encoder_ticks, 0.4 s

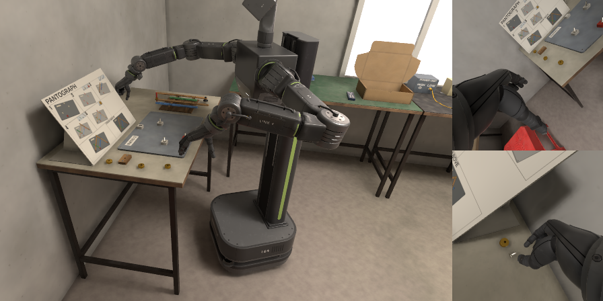R joints 80 55 -93 65 85 -41 8, 648 -398 86, -1 1 -100, 100 9 -1, 10, tips 12 23 104, 13 55 105, 5 37 62, -8 34 55, -18 33 50. L joints 128 104 -121 124 91 -63 -8, 398 372 193, 0 0 -100, -87 50 0, 81, tips 13 10 103, 18 -89 104, 3 -90 105, -11 -90 102, -24 -88 86. Torso joints 664. Base. Camera 560 1164 699, -26 -81 -52, -96 27 6
2955,2673,995,2789,3019,1584,2135,10,12,23,104,13,55,105,5,37,62,-8,34,55,-18,33,50,3499,3226,676,3461,3088,1333,1957,81,13,10,103,18,-89,104,3,-90,105,-11,-90,102,-24,-88,86,664,0,0,2048

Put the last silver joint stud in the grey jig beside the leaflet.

2960,2632,987,2736,2977,1582,2201,10,12,24,104,12,54,105,5,37,62,-8,33,55,-17,33,50,3499,3226,675,3461,3089,1333,1957,81,13,10,103,18,-89,104,3,-90,105,-11,-90,102,-24,-88,86,664,0,0,2048
